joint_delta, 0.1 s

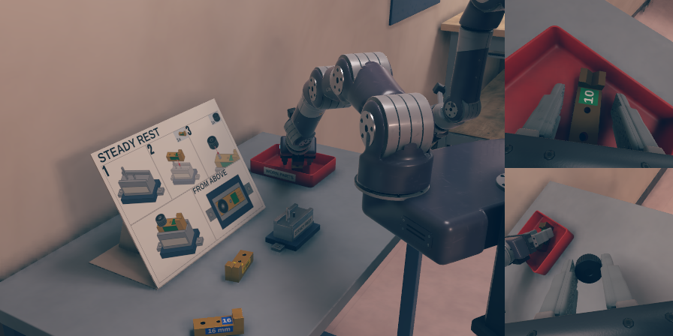R joints -2 1 69 106 0 -50 -157, 456 -174 155, 80 3 -59, -19 -93 -31, 31. L joints -14 75 24 37 105 13 63, 706 -17 32, 64 -38 -67, -51 -86 0, 58. Torso joints 803. Base. Camera -743 885 756, 81 -42 -40, -46 -89 0

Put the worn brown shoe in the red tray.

R500499500501500499500469 L500473512515501500499500
